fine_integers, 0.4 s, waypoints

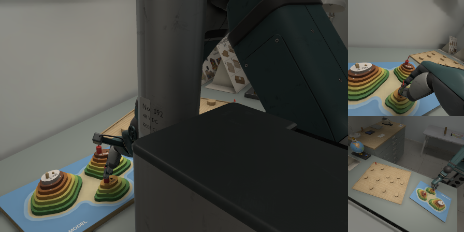R 117 578 90, -31 27 -91, 59 81 4, 0, tips 17 39 123, 17 52 124, 7 45 64. Base. Camera -224 -1 541, 64 65 -40, 72 -70 3
11663,57770,9037,-8407,-26128,-2279,0,1661,3866,12349,1666,5217,12434,653,4454,6357,0,0,0

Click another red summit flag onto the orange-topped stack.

11576,57693,8721,-8410,-26193,-2071,0,1659,4021,12297,1715,5073,12386,653,4555,6256,1,0,3
